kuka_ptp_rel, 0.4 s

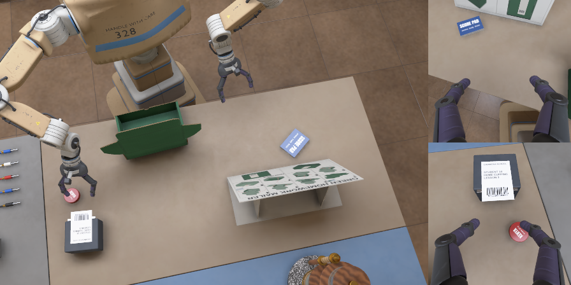R joints 102 62 -123 107 -54 -35 -110, 463 -478 103, 49 -29 -82, -51 -86 0, 74, tips 0 -45 146, 0 46 146. L joints 109 25 -124 133 -69 -39 -74, 410 221 136, 57 0 -82, 0 -100 0, 110, tips 0 64 146, 0 -63 147. Torso joints 482. Base. Camera 963 -219 1545, -28 17 -94, 50 87 1

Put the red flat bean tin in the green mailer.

R: PTP_REL {A1 -8.03, A2 3.01, A3 1.20, A4 0.47, A5 -0.96, A6 -6.90, A7 10.24}
R: GRIP(66.3)
R: SET_thumb({thumb_x 0.0, thumb_y 0.6, thumb_z 0.0})
R: SET_index({index_x 0.0, index_y 0.6, index_z 1.0})
L: PTP_REL {A1 -0.10, A2 0.09, A3 -0.02, A4 -0.10, A5 0.11, A6 -0.06, A7 -0.22}
